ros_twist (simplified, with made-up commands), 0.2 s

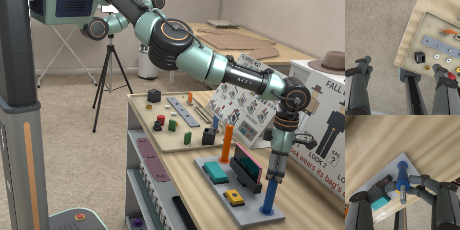R 339 -740 130, 0 0 -100, -80 -59 0, 15, tips 0 -17 129, 12 18 131, -12 12 130. L 567 183 218, 0 0 -100, 0 -100 0, 126, tips 0 75 145, 12 -74 147, -12 -74 147. Base. Camera -386 -1187 643, 57 71 -41, 80 -60 8

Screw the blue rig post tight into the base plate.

right_twist: {linear: {x: -0.003, y: -0.002, z: 0.000}, angular: {x: 0.02, y: -0.02, z: -0.04}}
right_gripper: {position: 0.000}
right_thumb: {thumb_x: 0.000, thumb_y: -0.080, thumb_z: 0.054}
right_index: {index_x: 0.000, index_y: 0.077, index_z: 0.041}
right_middle: {middle_x: 0.000, middle_y: 0.059, middle_z: 0.035}
left_twist: {linear: {x: 0.000, y: 0.000, z: 0.000}, angular: {x: 0.00, y: 0.00, z: 0.00}}
left_gripper: {position: 0.126}
left_thumb: {thumb_x: 0.000, thumb_y: 0.000, thumb_z: 0.000}
left_index: {index_x: 0.000, index_y: 0.000, index_z: 0.000}
left_middle: {middle_x: 0.000, middle_y: 0.000, middle_z: 0.000}
cmd_vel: {linear: {x: 0.000, y: 0.000}, angular: {z: 0.00}}
